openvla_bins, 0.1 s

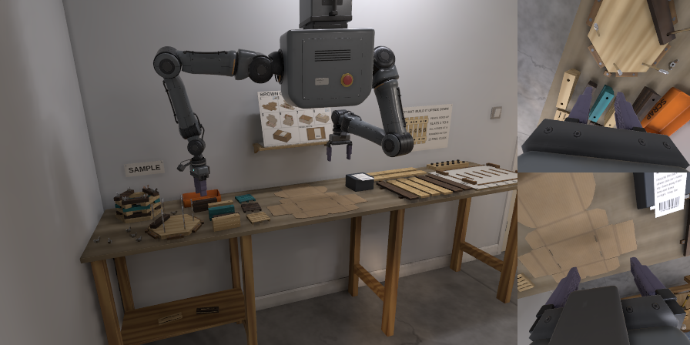R 412 -75 1603, 5 96 28, 99 -9 14, 94. L -260 87 1407, 4 96 28, -56 -21 80, 42. Base. Camera 620, -5 -96 -28

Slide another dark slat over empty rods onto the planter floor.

128 128 128 128 128 128 255 148 133 131 129 145 133 114 128 128 128
